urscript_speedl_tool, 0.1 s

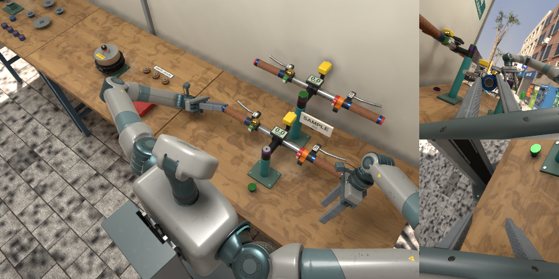R 297 1108 445, -47 86 -19, 31 36 88, 71. L -44 1109 942, 83 -29 -47, -56 -50 -66, 31. Base. Camera 1279, -8 82 57, 100 9 0

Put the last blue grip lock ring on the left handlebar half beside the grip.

speedl(in_tool([0.000, 0.000, 0.000, 0.00, 0.00, 0.00]), a=5) # right
rq_move(113) # right
speedl(in_tool([0.004, -0.005, -0.019, 0.02, 0.02, 0.00]), a=5) # left
rq_move(255) # left
set_base([0.000, 0.000, 0.00])
